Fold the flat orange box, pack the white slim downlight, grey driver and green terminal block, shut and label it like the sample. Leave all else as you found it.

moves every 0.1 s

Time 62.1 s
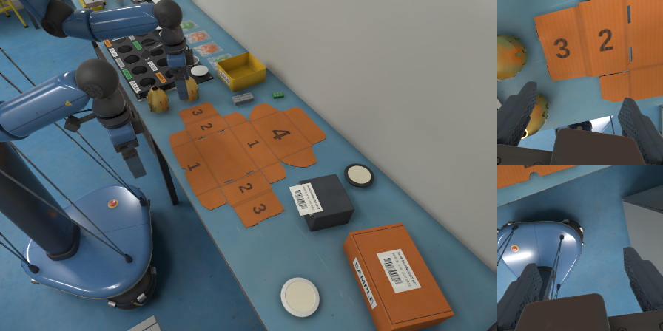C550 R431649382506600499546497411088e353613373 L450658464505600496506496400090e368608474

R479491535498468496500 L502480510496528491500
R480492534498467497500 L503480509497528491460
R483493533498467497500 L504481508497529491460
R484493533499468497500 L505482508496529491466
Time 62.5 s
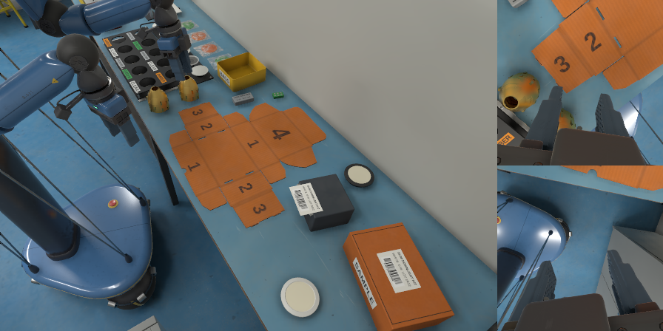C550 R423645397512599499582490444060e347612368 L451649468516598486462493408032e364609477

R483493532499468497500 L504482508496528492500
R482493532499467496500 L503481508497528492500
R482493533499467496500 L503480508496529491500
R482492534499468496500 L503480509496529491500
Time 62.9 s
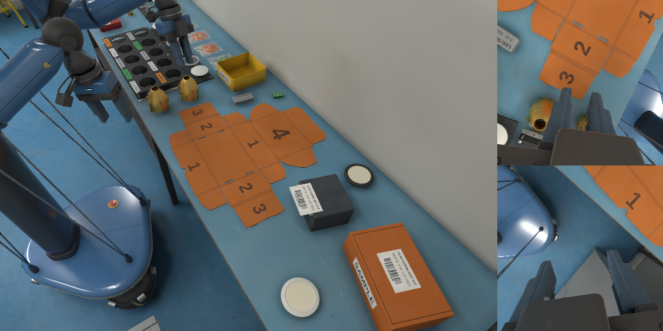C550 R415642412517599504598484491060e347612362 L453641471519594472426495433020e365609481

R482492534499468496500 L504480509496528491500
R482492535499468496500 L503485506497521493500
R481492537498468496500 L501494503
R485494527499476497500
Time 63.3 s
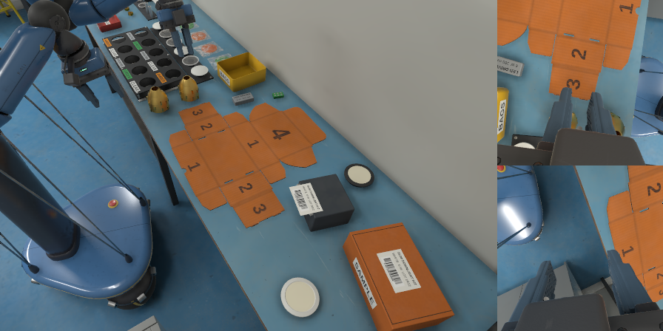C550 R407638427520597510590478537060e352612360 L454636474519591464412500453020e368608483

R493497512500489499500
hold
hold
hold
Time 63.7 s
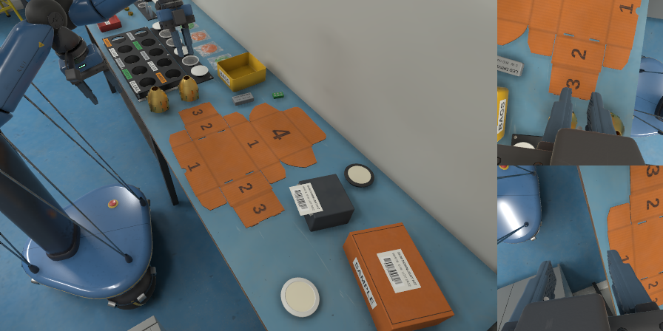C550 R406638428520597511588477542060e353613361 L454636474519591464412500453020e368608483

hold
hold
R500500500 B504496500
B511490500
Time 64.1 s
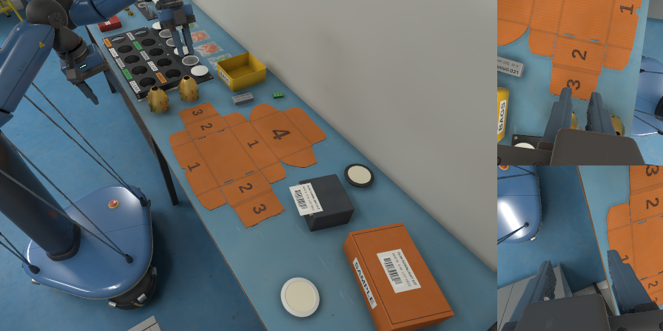C550 R407638428520597511588477542060e354613361 L455635473519591464412500453020e368608483

B518483500
B524478499
B529473499
L504501498 B533470500
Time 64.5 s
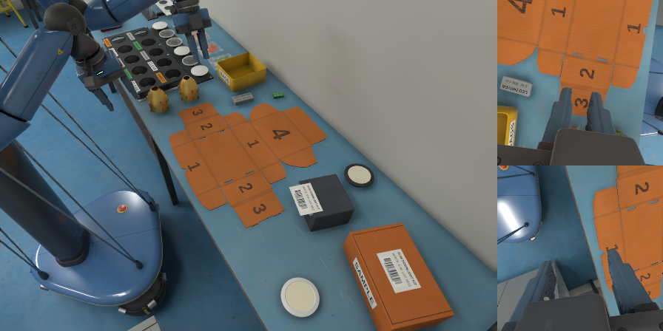C550 R421638420520597511588477541060e366613354 L469636465519591464412500453020e380608477

B534468500
B534468499
B533469499
B532471500
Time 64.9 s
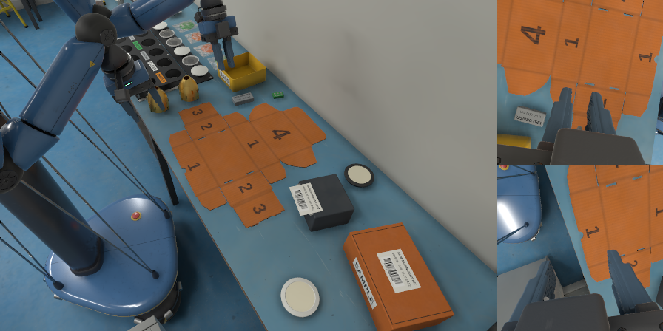C550 R439638410520597511588478541060e384613344 L487636455519591464412500453020e399608466

B528474500
B523478500
B518484499
B511490500
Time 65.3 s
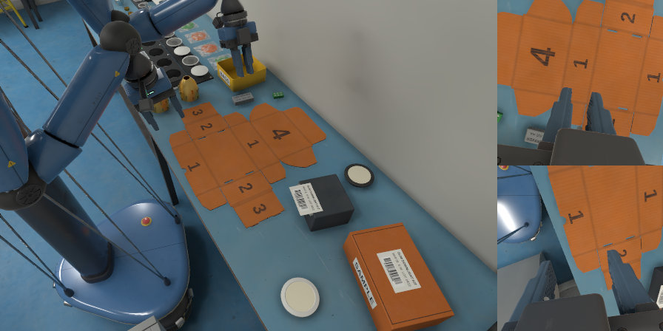C550 R451638403519597511588478541060e397613337 L500636448519591464412500453020e412608459

hold
hold
hold
hold
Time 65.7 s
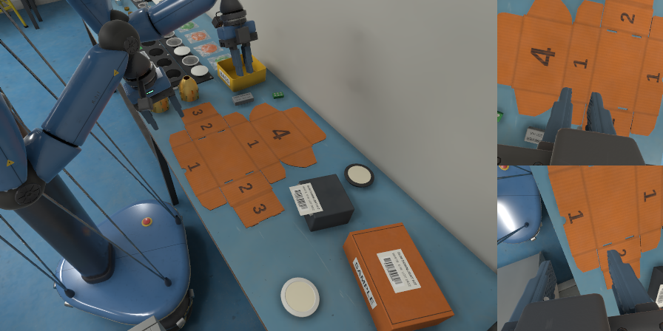C550 R450638404520597511588477541060e398613337 L498635449519591464412500453020e413608459

hold
hold
hold
hold
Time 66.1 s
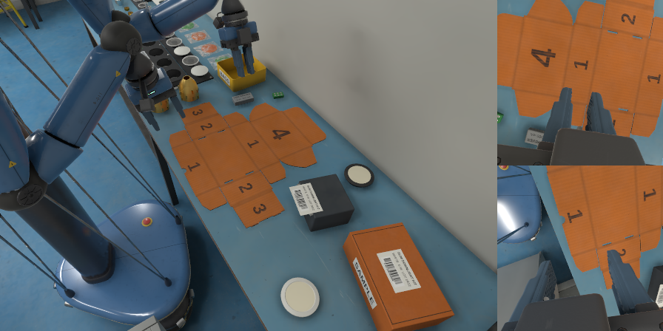C550 R451638403519597511588478541060e398613336 L500636449519591464412500453020e413608459

hold
hold
R499501500 L499501500
R500507500e500507500 L500507500e500507500
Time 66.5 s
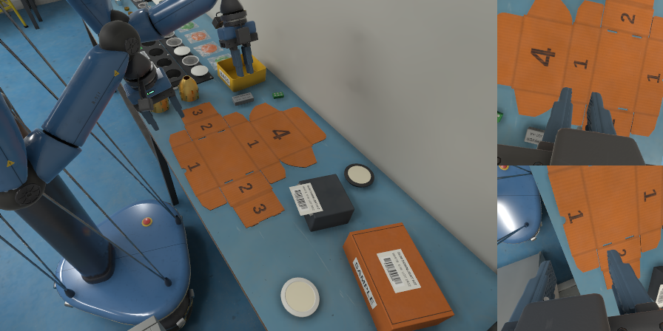C550 R451639404520597511588477541060e398612336 L499636449519591464412500453020e413608459

R501514500e500515501 L501514500e500515500
R501520499e500520500 L501520500e500520500
R500524500e499520498 L500524500e499521500
R499524500e499520498 L499524500e499521500
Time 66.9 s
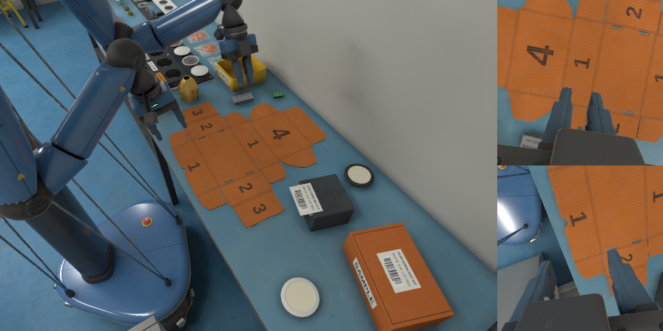C550 R451648404520597511588478541060e398620336 L499646449519591464412500453020e413616459

R499522500e499520499 L500522500e499520500
R500520500e500520500 L500520500e500520500
R500519500e500520501 L500519500e500520500
R500518500e500520501 L500518500e500520500
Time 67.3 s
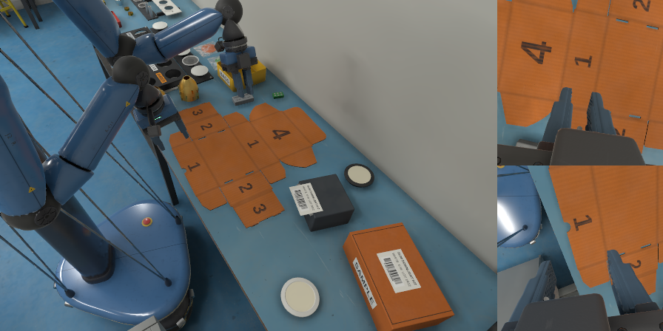C550 R451658404520597511588478541060e398629336 L499655449519591464412500453020e412625459

R500519500e500520501 L500519500e500520500
R500519500e500520500 L500519500e500520500
R500520500e500520500 L500520500e500520500
R500517500e501520501 L500517500e501520500
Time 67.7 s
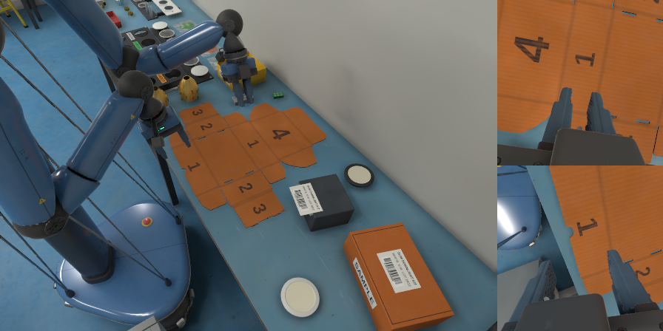C550 R451666404520597511588478541060e398638336 L499664449519591464412500453020e413633459

R500511500e502519503 L500511500e502518500
R500504500
hold
hold
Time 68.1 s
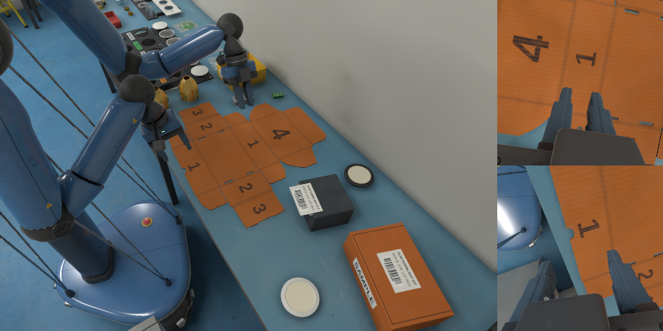C550 R451668404520597511588477541060e398643337 L499665449519591464412500453020e413638459

hold
hold
R506507498498499503500 L512509478502500501500
R511513496496498506500 L524519457504500502500
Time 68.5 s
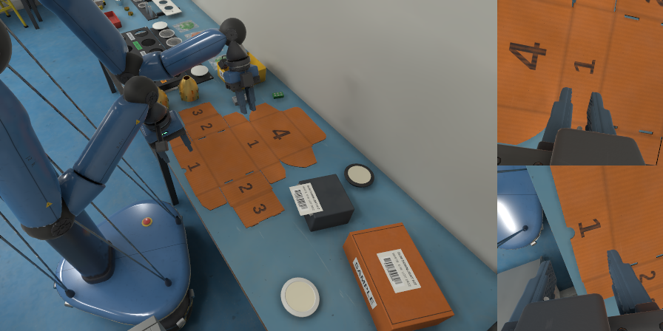C550 R452670403517598509588481543060e398643338 L503668442518592466412500453020e415637458

R513515496496497507500 L526531454504501502500
R512517496496498506500 L521539463504501502500
R509518498497499504500 L512542479
R505519499498499502500 L503538493
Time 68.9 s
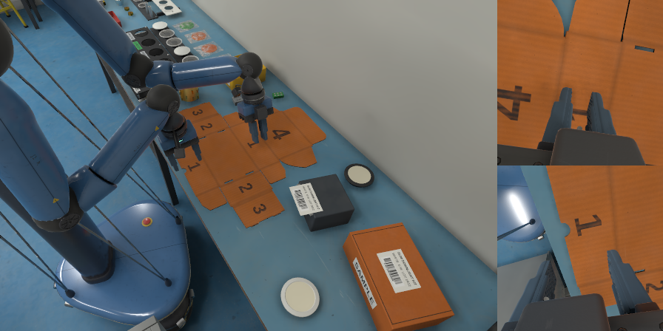C550 R457678402508600504588491546060e401644343 L510685429515594470411499454020e421634452

R503519501499499501500 L499524499
R502519501 L499512500
R502517501 L500507500
R502515500 L500506500
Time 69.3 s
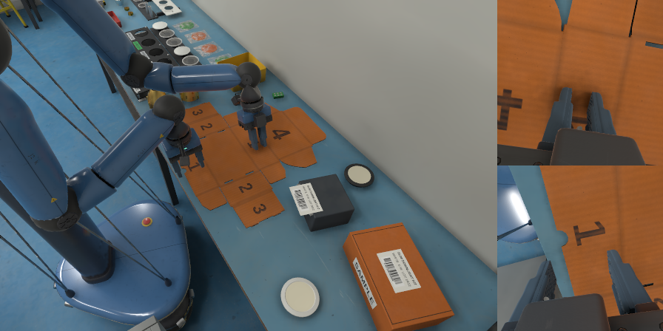C550 R458686402508600504588492546060e400644343 L510691429516594470411500454020e421635452

R501513500 L500506500
R500510500 L500507500
R500505501
hold
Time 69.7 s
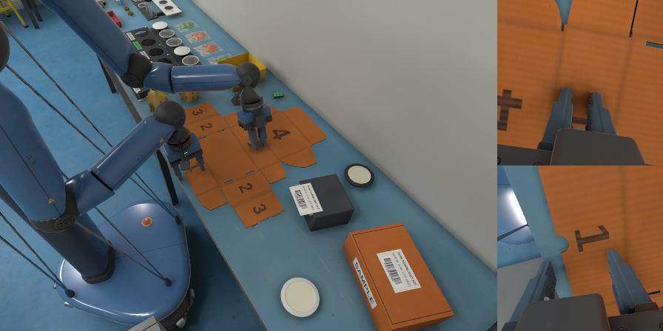C550 R458690402508600504588491546060e400644342 L510691429516594470411500454020e421634452

R502501500
L500507500
hold
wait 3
R502500501
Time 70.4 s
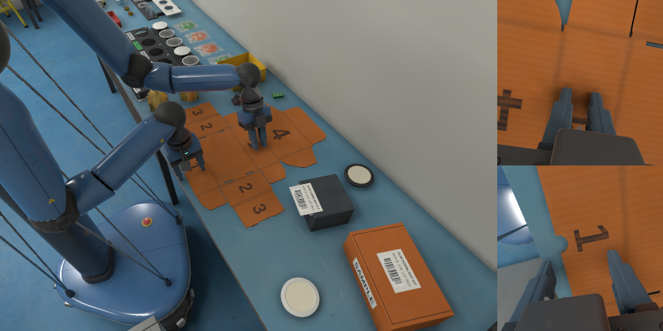C550 R458690402508600504588491546060e400644342 L510691429516594470411500454020e421634452

hold
R502500500
hold
hold
R503507501 L500508500
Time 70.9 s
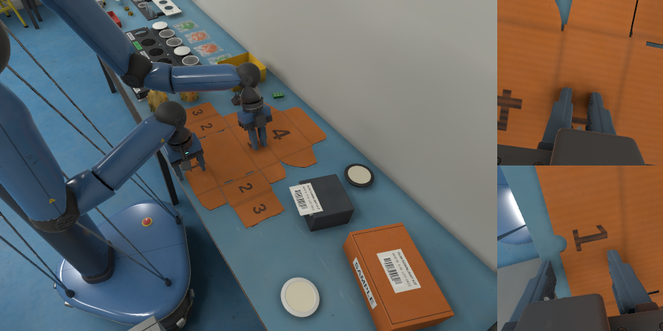C550 R458690402508600504588491546060e400644342 L510691429516594470411500454020e421634452

R505512502 L500509500
R507509504
R510504505
R510501505
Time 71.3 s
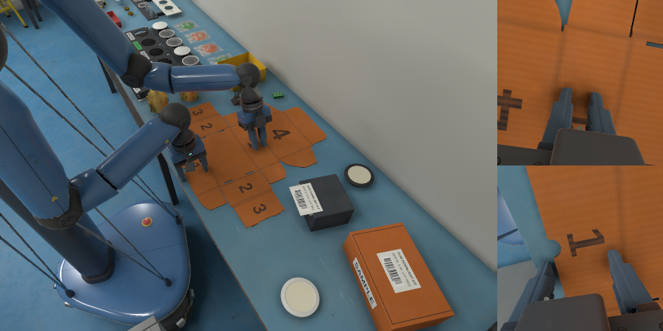C550 R460692403507600504588492547060e402644344 L510691429516594470411501454020e421634452

R508498504501500498500
R505492502502500497500
R505484502503500495500
R508473504504501492500
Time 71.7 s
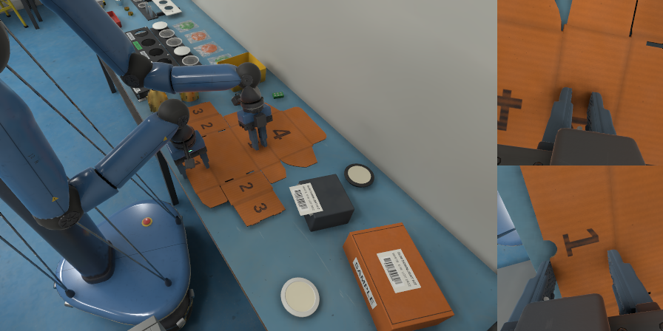C550 R461687404511599506588488546061e401644344 L510691429516594470411501454020e421634452

R511463506506501489500
R516457508507500488500
R520455511507500487500
R525456513507500487500
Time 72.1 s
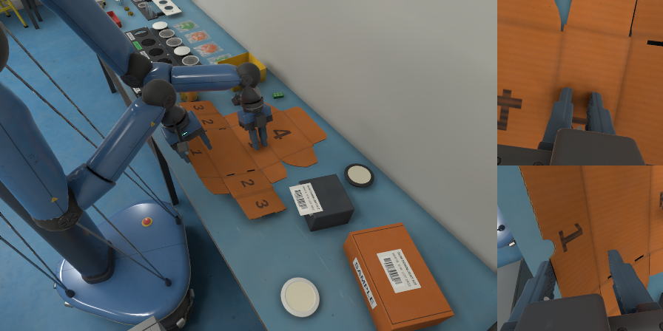C550 R466668406527595514584470545062e401644343 L510691429517594470411501454019e421634452

R528458516507500487500
R532461517508500485500
R533465517509500484500
R534469517
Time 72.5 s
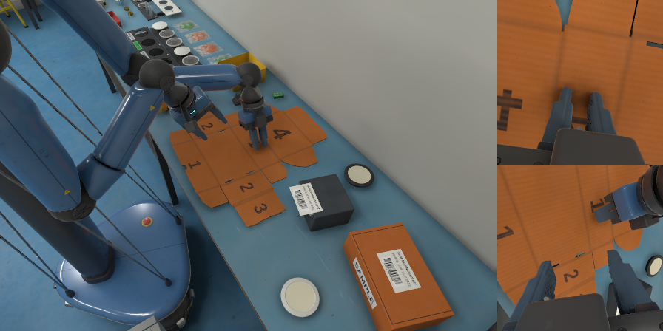C550 R478654413544587523577451541060e406644349 L511691430516594470411501454020e421634452

R533474516501500498500
R522485511499500501500
R508495504
hold
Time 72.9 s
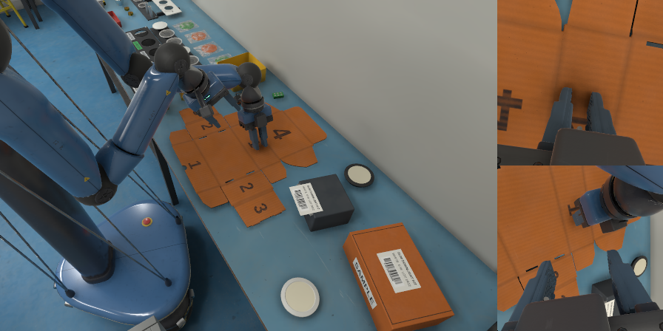C550 R487646417545586523576450540060e415643358 L511691430516594470411501454020e421634452

hold
hold
hold
R501501501
R501502501
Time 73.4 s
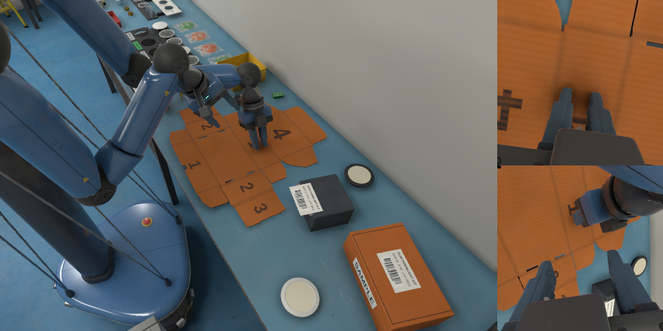C550 R486646417545586523576450540060e415643358 L511691430517594470411501454020e421634452

hold
hold
hold
R480508488497500506500
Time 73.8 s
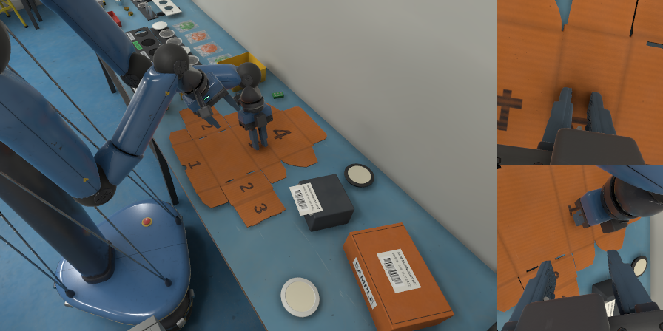C550 R485647416544587523577451541060e415643358 L511691430517594470411501454020e421634452

R459517477495500512500
R453525474495499513500
R456531476495499513500
R462538479494500514500
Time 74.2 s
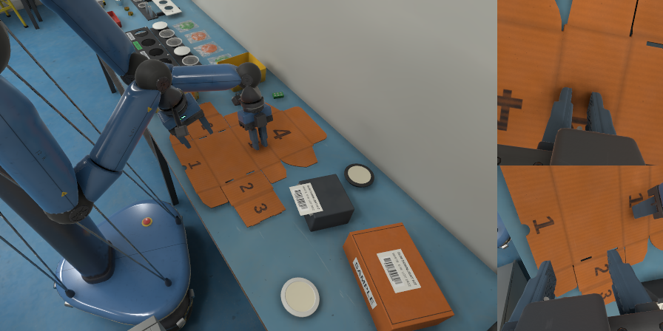C550 R465659406526595516584470545060e405644348 L511691430517594470411501454020e421634452

R470545483492500514500
R479552488491500513500
R489555494492500511500
R501550500496500507500
